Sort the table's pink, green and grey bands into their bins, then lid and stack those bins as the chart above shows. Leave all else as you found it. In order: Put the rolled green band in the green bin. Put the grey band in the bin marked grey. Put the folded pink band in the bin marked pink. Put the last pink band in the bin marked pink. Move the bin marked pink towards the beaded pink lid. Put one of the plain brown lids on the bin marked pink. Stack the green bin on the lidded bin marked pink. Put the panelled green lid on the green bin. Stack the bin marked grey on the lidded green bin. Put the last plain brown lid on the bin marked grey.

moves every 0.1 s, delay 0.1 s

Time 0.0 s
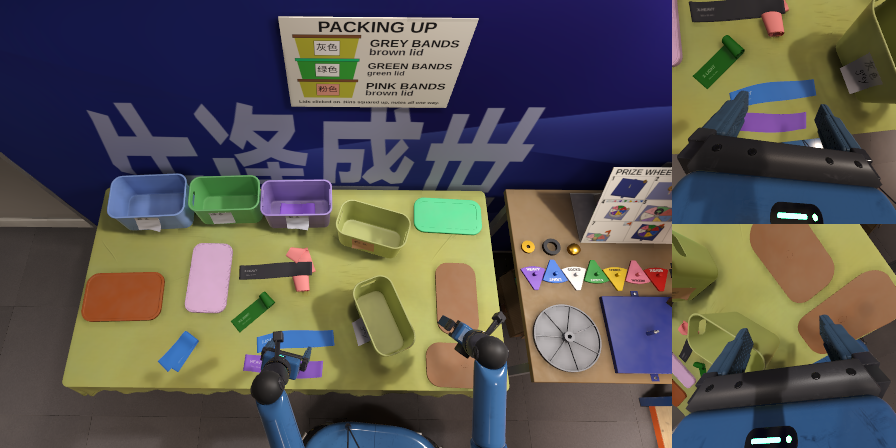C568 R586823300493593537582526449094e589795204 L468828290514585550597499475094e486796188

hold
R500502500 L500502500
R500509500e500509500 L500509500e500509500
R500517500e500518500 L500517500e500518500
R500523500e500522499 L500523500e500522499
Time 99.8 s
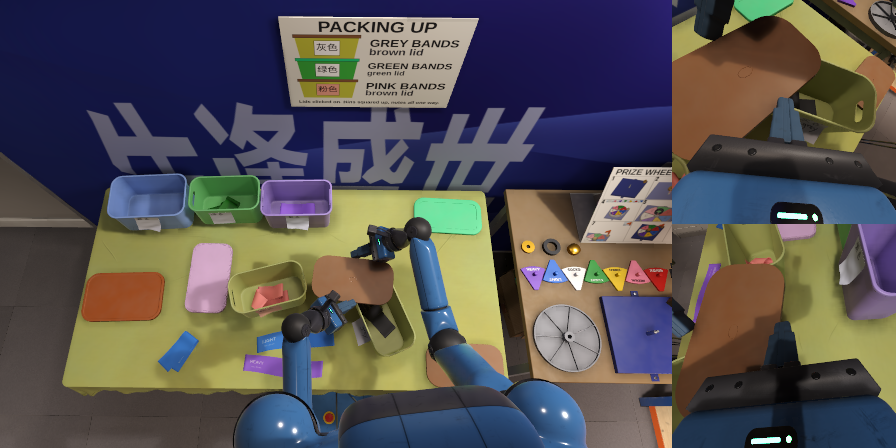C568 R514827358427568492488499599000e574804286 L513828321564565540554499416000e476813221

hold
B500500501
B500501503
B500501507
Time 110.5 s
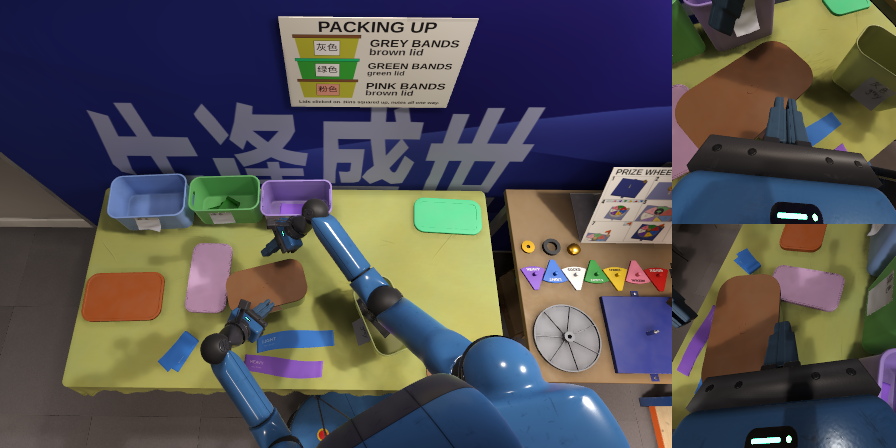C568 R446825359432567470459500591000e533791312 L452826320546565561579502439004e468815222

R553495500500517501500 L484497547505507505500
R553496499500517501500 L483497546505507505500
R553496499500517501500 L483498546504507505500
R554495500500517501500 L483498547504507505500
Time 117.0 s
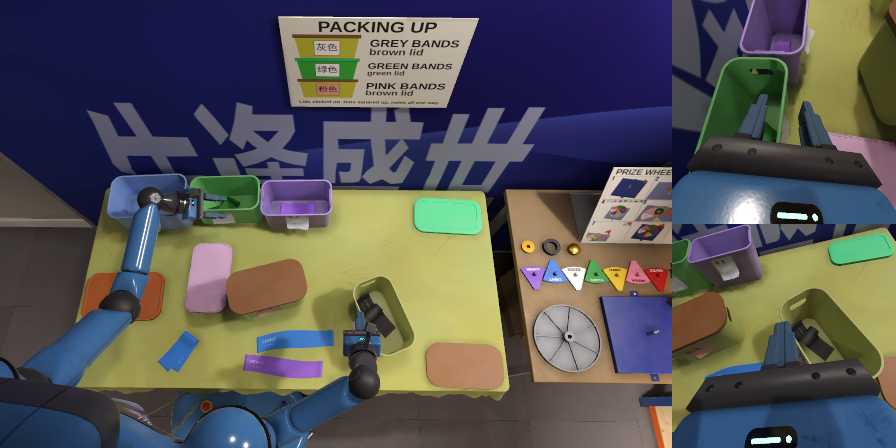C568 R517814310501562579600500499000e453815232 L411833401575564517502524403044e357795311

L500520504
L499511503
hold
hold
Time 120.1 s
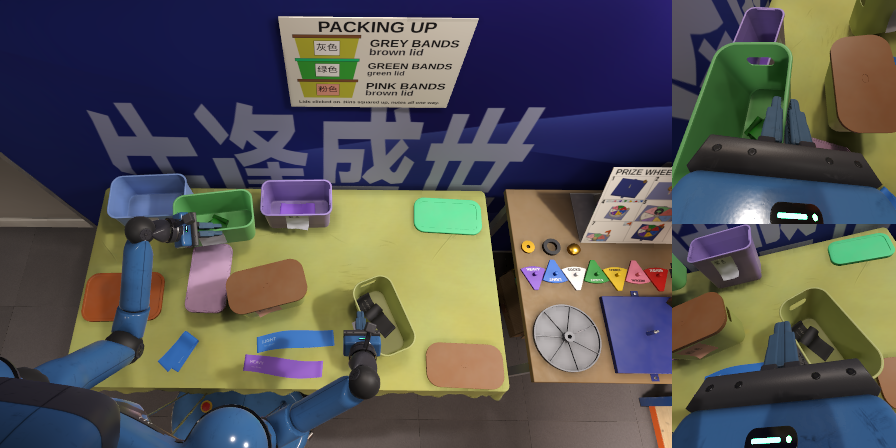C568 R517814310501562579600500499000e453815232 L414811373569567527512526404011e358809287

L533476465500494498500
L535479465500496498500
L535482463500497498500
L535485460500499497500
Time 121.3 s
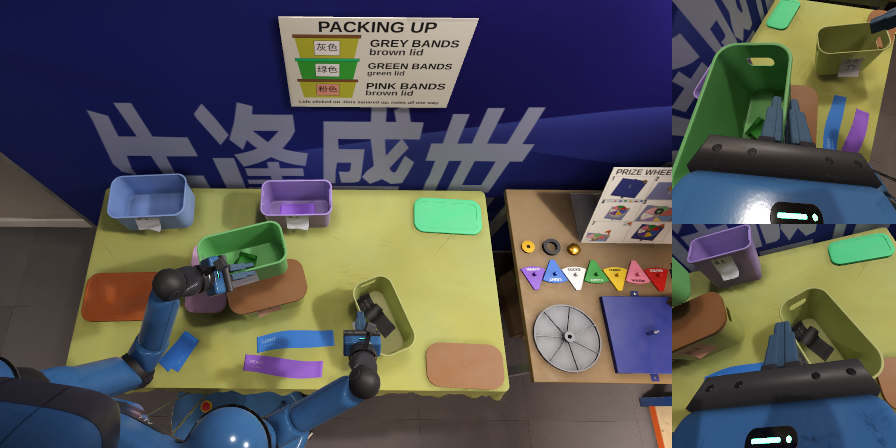C568 R517814310501562579600500499000e453815232 L443793337569564535525524406011e367812273

L506503492500501499500
L512507483
L517510475501502499500
L520512471501502498500
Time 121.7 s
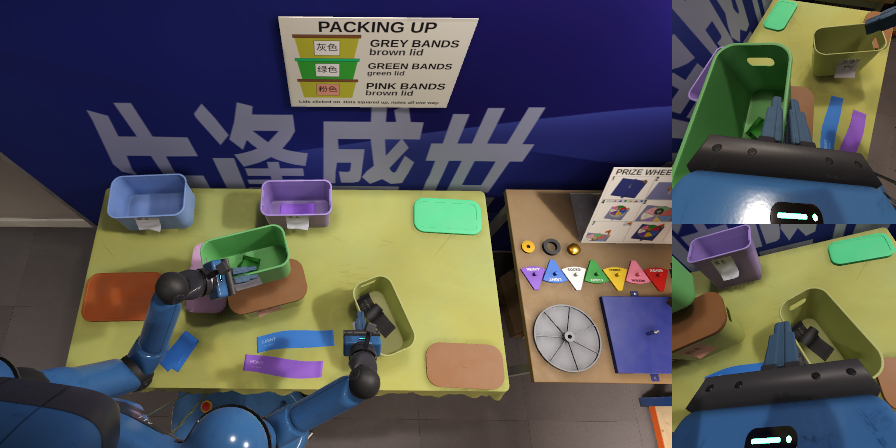C568 R517814310501562579600500499000e453815232 L446795334569563534524524406011e366812271

L518514475500502498500
L512514482
L506513490500501499500
L502511497
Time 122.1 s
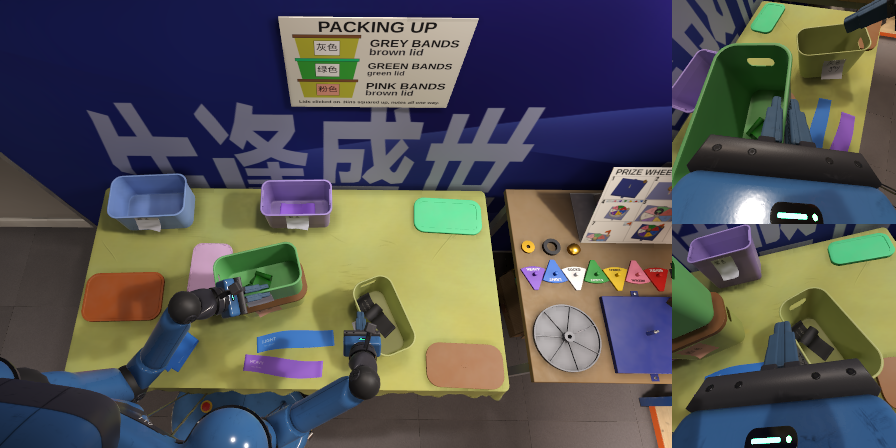C568 R517814309501562579600500499000e453815232 L453801323572562532522524405011e363814264

L499506500
L499501500
hold
hold
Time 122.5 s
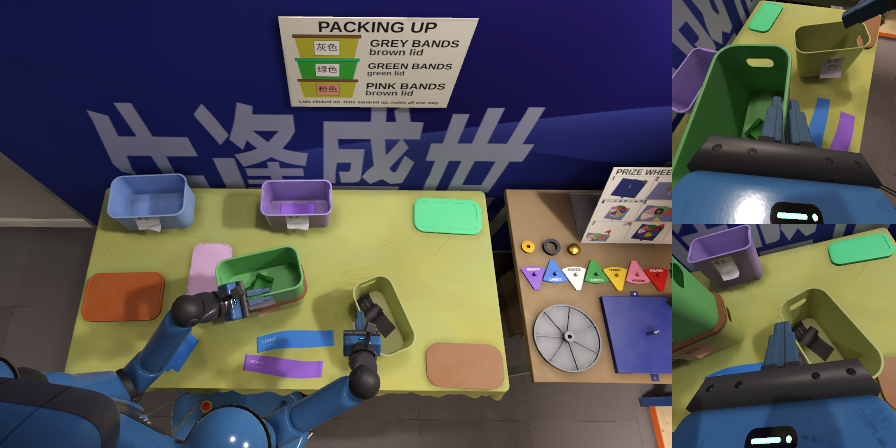C568 R517814310501562579600500499000e453815232 L454803323572561532522524405011e361814263

hold
hold
hold
L500501500500500500534
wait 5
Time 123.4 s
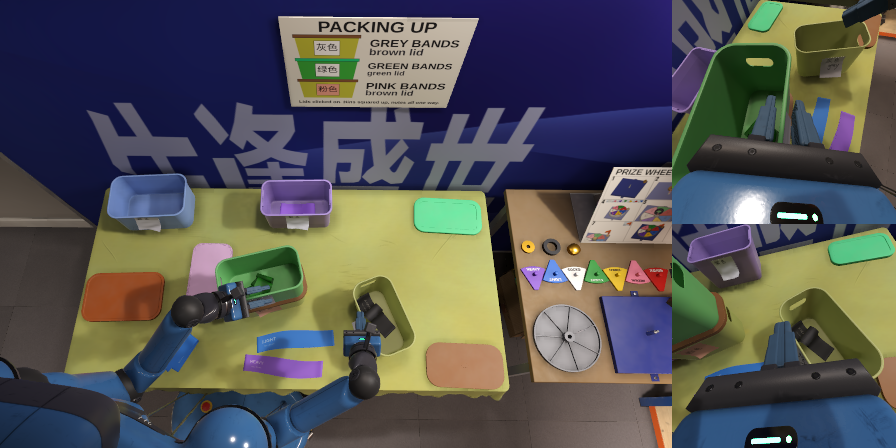C568 R517814310501562579600500499000e453815232 L454804323572561532522524405032e361814262

hold
hold
L500495499
L501486496
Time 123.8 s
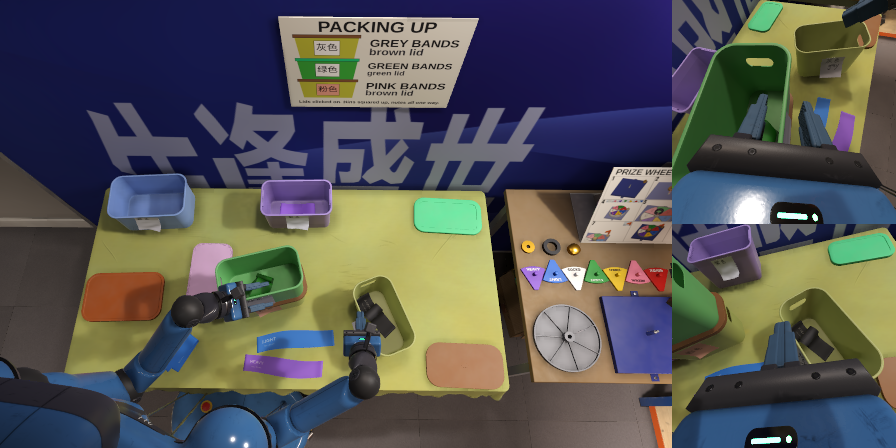C568 R517814310501562579600500499000e453815232 L454803322572561532522524405045e361814262

L502477494500499501500
L503471492
L503469491499499502500
L502473493499498503500
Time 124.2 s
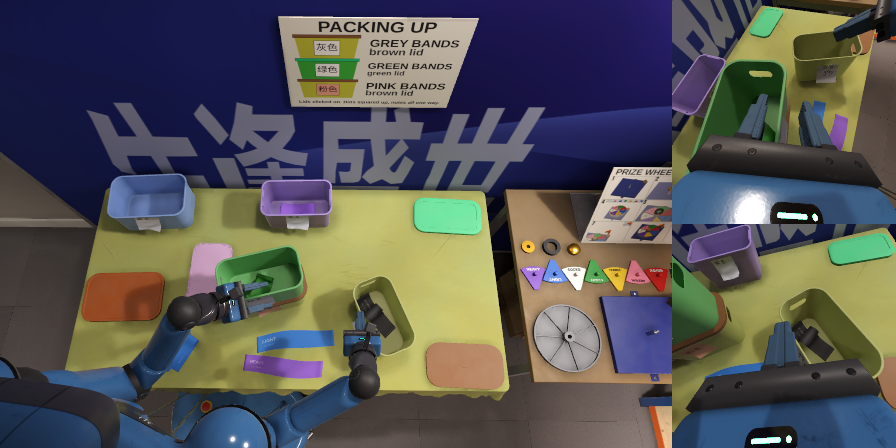C568 R517814310501562579600500499000e453815232 L455793320571562533523524406045e366813266

L501481495
hold
hold
L500500500
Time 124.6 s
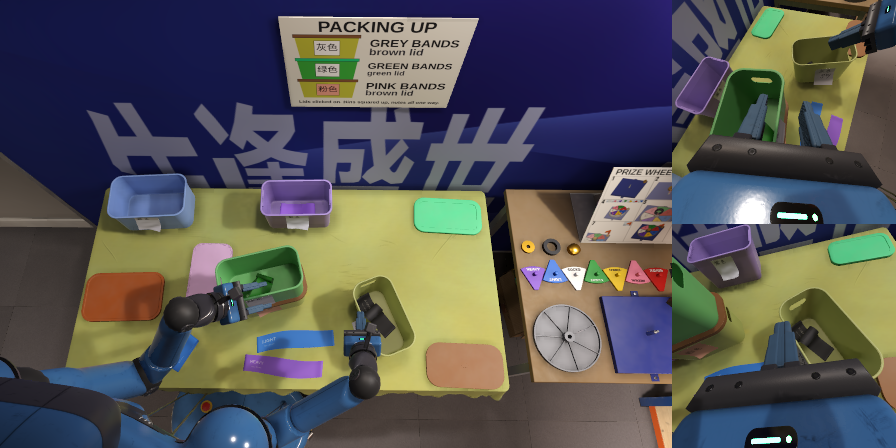C568 R517814310501562579600500499000e453815232 L455786318569564534524524406045e373811270

hold
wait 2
L501499500
hold
hold
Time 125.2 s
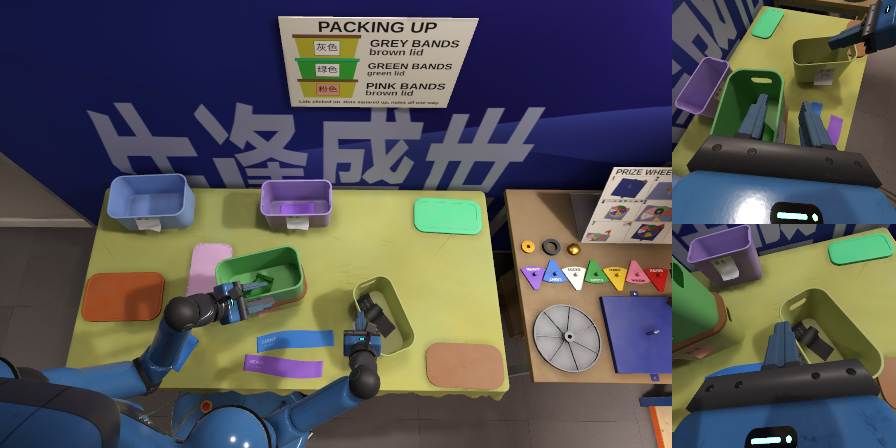C568 R517814310501562579600500499000e453815232 L455786318569564533524524406045e373811270

hold
B500499500
B501495500
B502489501
B503482502
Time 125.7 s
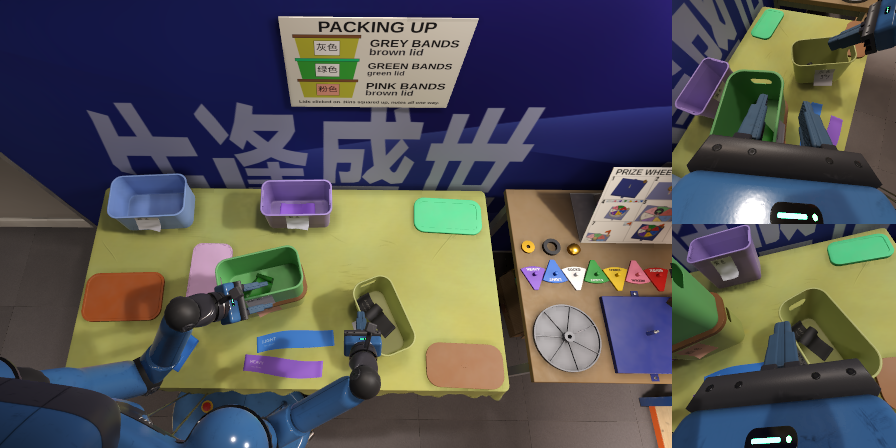C568 R518814310501562579600500499000e454815232 L456786318570563533524524406045e374811270

B503476502
B504471501
B505465502
B506460503
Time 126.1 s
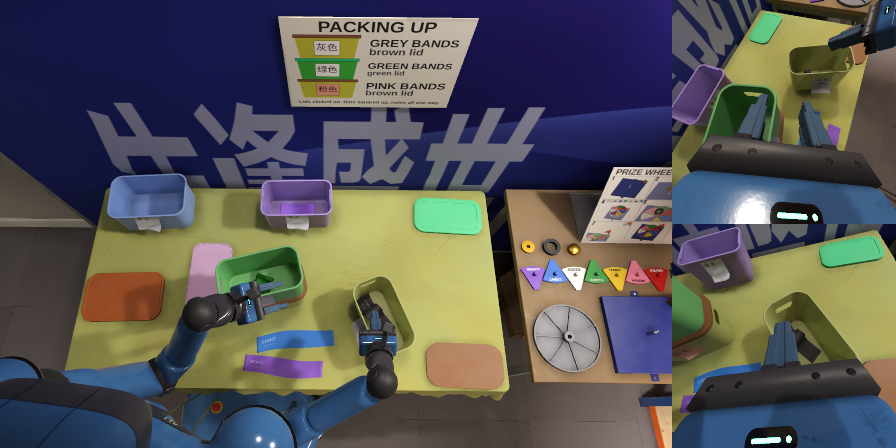C568 R529814310500562579600500499000e464815232 L467786318569564534524524406045e384811269

B507456503
B507453503
B508448503
B508445504
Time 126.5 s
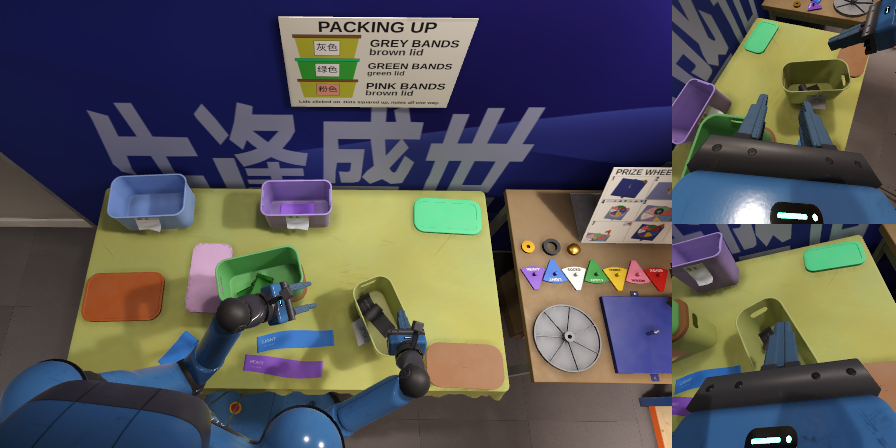C568 R548814310500562579600500500000e483815232 L487786318569564534525524406045e403811268

B509442504
B509440504
B510438504
B510438504
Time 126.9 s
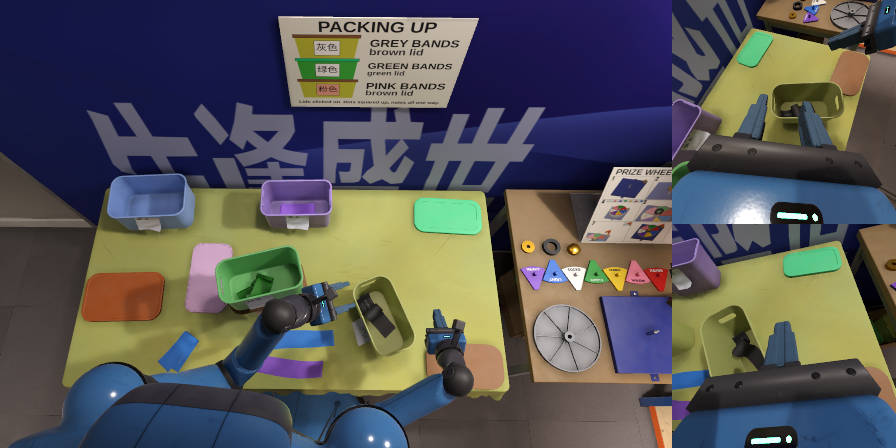C568 R570814311499562579600500501000e509815232 L509786318569564535526524406045e428811267

B509437504
B509438504
B509438504
B509440504
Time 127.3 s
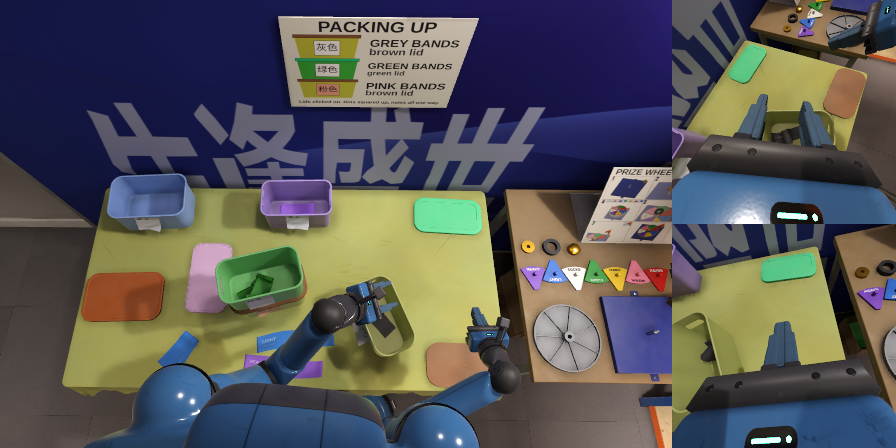C568 R601814312498562579600500503000e537815232 L539786318568564536527524407045e456811267

B509442504
B509445504
B508448504
B507452503
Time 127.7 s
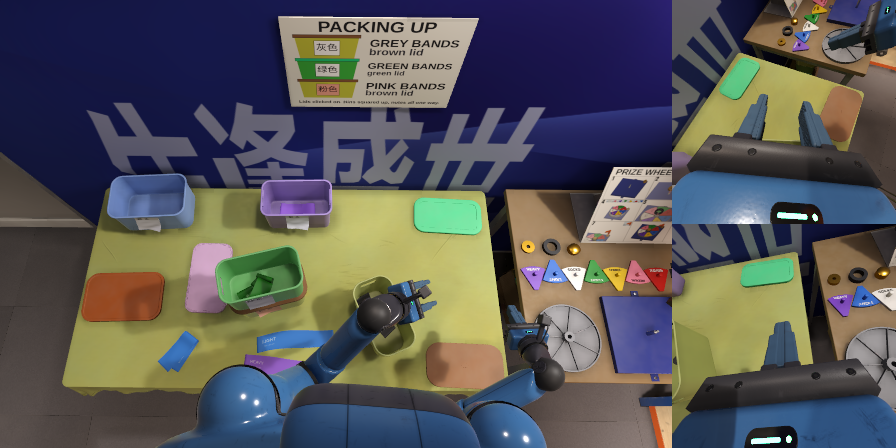C568 R623814314497562579600500504000e563815233 L561786319568564537528524407045e481811267

B507456503
B506460502
B505465502
B504471502
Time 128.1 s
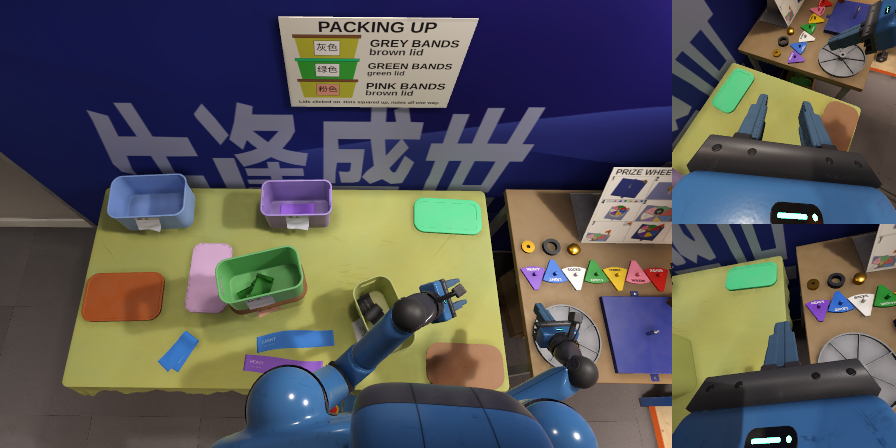C568 R644814315496562579600500505000e583815234 L582786320567564538529524407045e501811267

B504477502
B503483501
B502489501
B500494500
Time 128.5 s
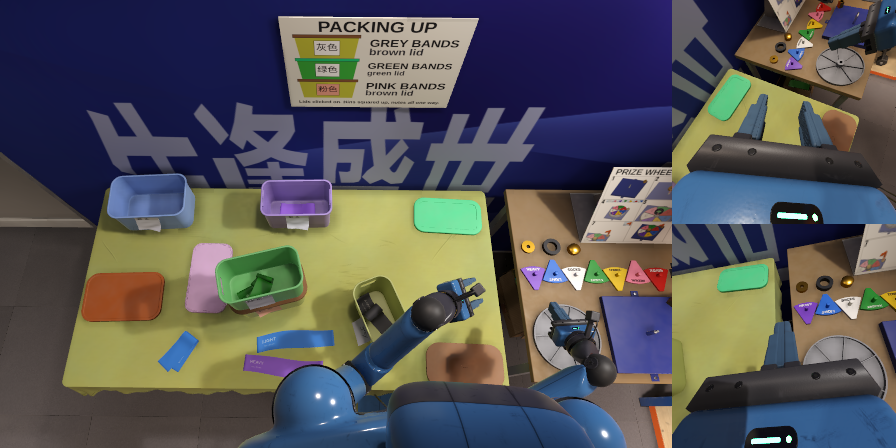C568 R653814316496562579600501505000e594815234 L591786320567564538530524407045e512811267

hold
hold
hold
hold
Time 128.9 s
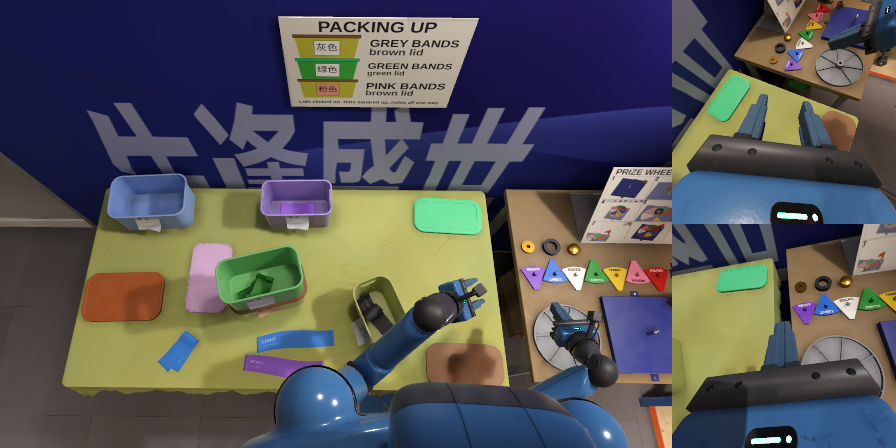C568 R654814315496562579600500505000e595815234 L592786320567564538530524408045e513811267

hold
hold
hold
hold
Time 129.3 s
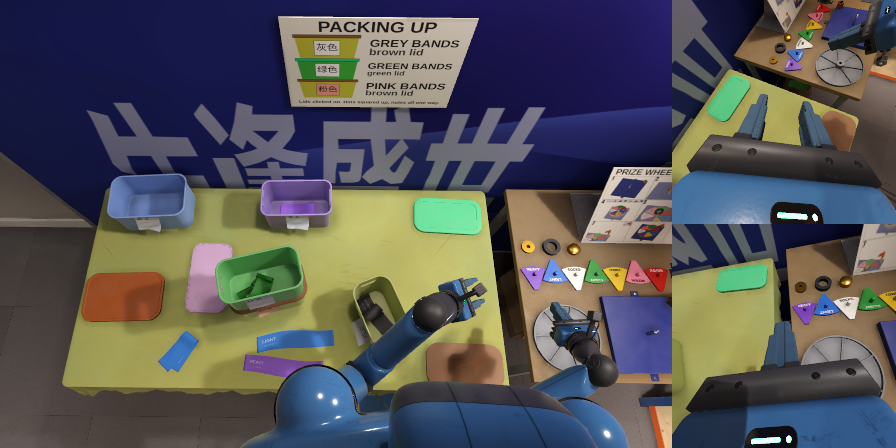C568 R654814316496562579600500505000e595815234 L592786320567564538530524407045e513811267

hold
R500502500 L500502500
R500509500e500509500 L500509500e500509500
R500517500e500518500 L500517500e501518500
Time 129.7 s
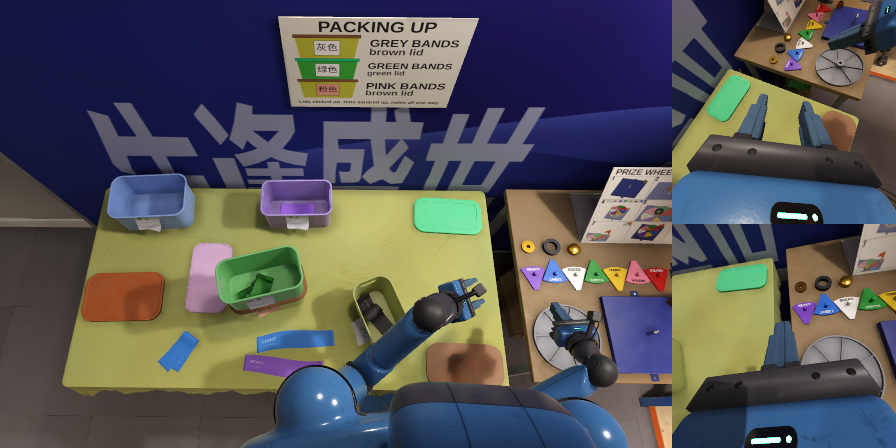C568 R654814316496562579600500505000e595815234 L592787320567564538530524407045e513811266

R500523500e499522500 L500523500e499522499
R500525500e498520499 L500525500e497522498
R500524500e498520499 L500524500e497522498
R500520500e500520500 L500520500e500520500
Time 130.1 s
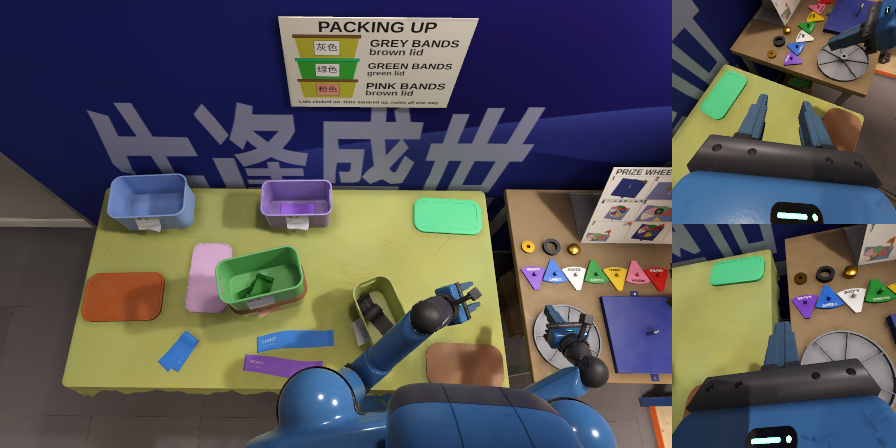C568 R654826316496562579600500505000e594824234 L592798320567564538530524407045e512820266

R500519500e500520500 L500519500e500520500
R500519500e500520500 L500519500e500520500
R500519500e500520500 L499519500e500520500
R500517500e501520500 L499518500e501520501
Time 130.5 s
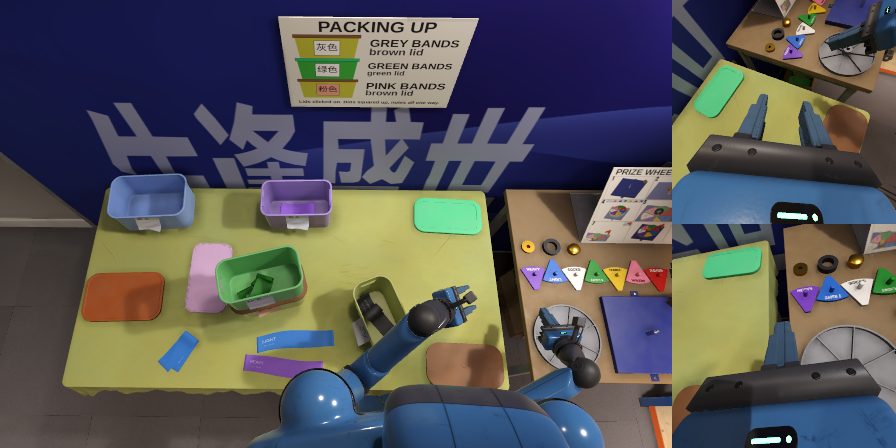C568 R654834316496562579600500505000e594832234 L592806320567564538530524407045e512829266

R500513500e503520502 L500514499e504519503
R500507500e503513501 L500506499e505511504
L500501500
hold
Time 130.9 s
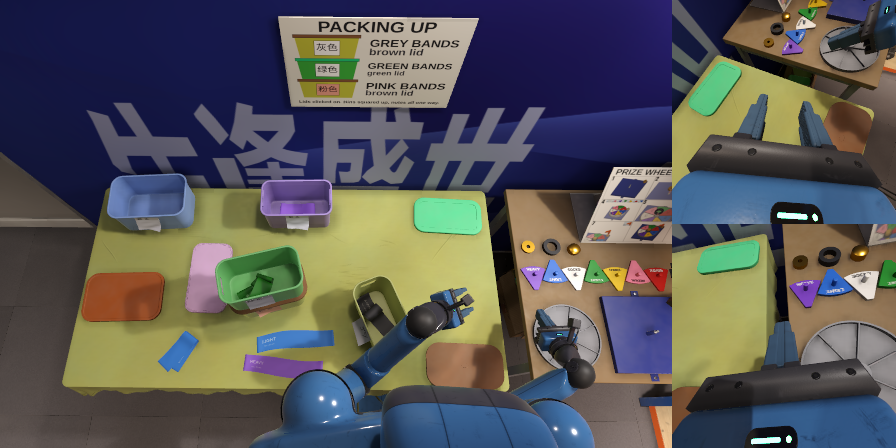C568 R654839316496562579600500505000e595840234 L592811320567564538530524407045e513836267

R499500499
hold
R500500501 L500501501500500500460
R499503512 L496504509500499500460
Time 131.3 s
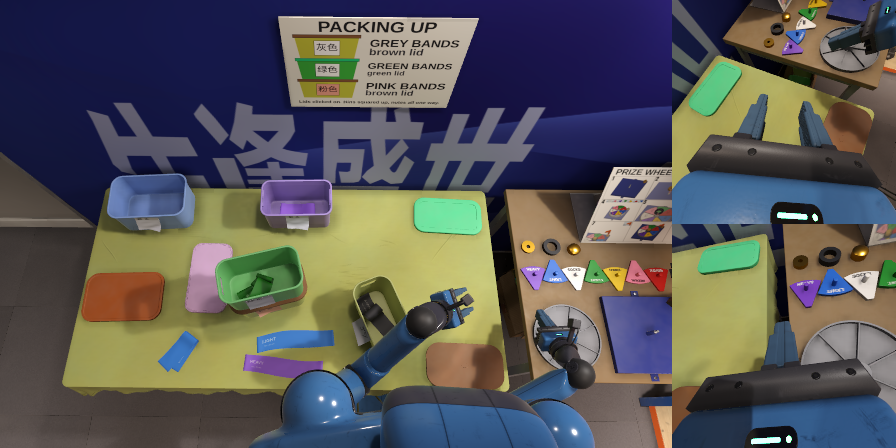C568 R654839316496562579600500505000e595840234 L592811320567564538530524407045e513836267

R496506525500499500500 L489507521499498500460
R494509538499498500500 L483511533499498499500
R492510547 L479514541499497499500
R492511551500498500500 L478515544498496500469
